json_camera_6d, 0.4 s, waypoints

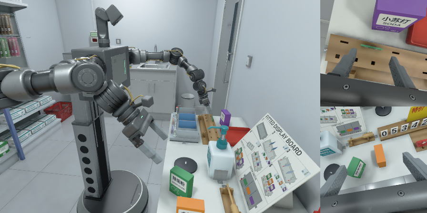R 2 121 539, 68 72 17, -17 37 -91, 110. L 372 30 1330, 44 85 29, -12 37 -92, 65. Base. Camera 607, 1 -93 -38
{"right": {"position": [0.002, 0.121, 0.539], "rotation": [0.715, -0.591, -0.373, -0.167, 0.373, -0.913], "gripper": 0.110}, "left": {"position": [0.372, 0.030, 1.330], "rotation": [0.890, -0.368, -0.269, -0.123, 0.375, -0.919], "gripper": 0.065}, "base": [0.000, 0.000, 0.000]}

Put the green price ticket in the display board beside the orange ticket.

{"right": {"position": [0.002, 0.121, 0.539], "rotation": [0.716, -0.591, -0.373, -0.167, 0.374, -0.913], "gripper": 0.110}, "left": {"position": [0.398, 0.076, 1.349], "rotation": [0.888, -0.372, -0.270, -0.122, 0.376, -0.919], "gripper": 0.065}, "base": [0.000, 0.000, 0.000]}
